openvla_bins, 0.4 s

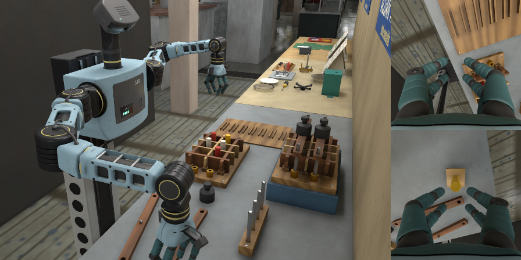R -43 307 788, -1 92 40, -72 27 -64, 38, tips 18 -27 131, 19 27 131, -19 27 131, -19 -26 131. L 101 -187 1648, 0 92 40, 73 27 -63, 28, tips 18 22 131, 19 -22 131, -19 -22 131, -19 21 131. Base. Camera 693, 0 -92 -39

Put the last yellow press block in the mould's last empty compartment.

129 135 131 128 128 128 88 128 128 128 128 128 128 128 128 128 128 128 128 128 128 128 128 128 128 64 128 128 128 128 128 128 128 128 128 128 128 128 128 128 128
